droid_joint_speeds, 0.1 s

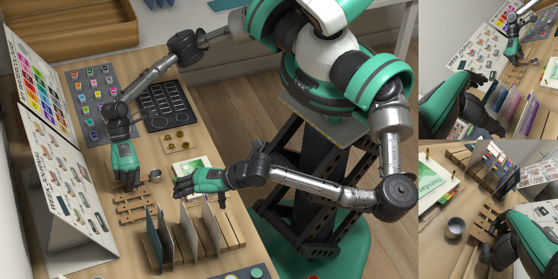R joints 55 42 -50 73 91 -65 -59, 571 -202 25, 2 3 -100, 32 95 4, 9, tips 18 29 107, 18 64 108, 6 43 69, -10 40 61, -21 40 55. L joints 70 52 -58 105 84 -54 -9, 539 90 206, 12 -19 -98, -56 80 -22, 96, tips 15 12 123, 21 -106 124, 4 -106 125, -13 -107 122, -28 -104 102. Torso joints 244. Base. Camera 1242 1022 1553, -44 -56 -70, -79 61 1

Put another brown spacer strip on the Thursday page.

[-0.08, 0.27, 0.01, 0.89, -0.16, 0.03, 0.72, 1.00, 0.000, 0.000, 0.000, 0.000, 0.000, 0.000, 0.000, 0.000, 0.000, 0.000, 0.000, 0.000, 0.000, 0.000, 0.000, 0.00, 0.00, 0.00, -0.01, 0.00, 0.00, 0.00, 0.00, 0.000, 0.000, 0.000, 0.000, 0.000, 0.000, 0.000, 0.000, 0.000, 0.000, 0.000, 0.000, 0.000, 0.000, 0.000, 0.000, 0.000, 0.000, 0.00]
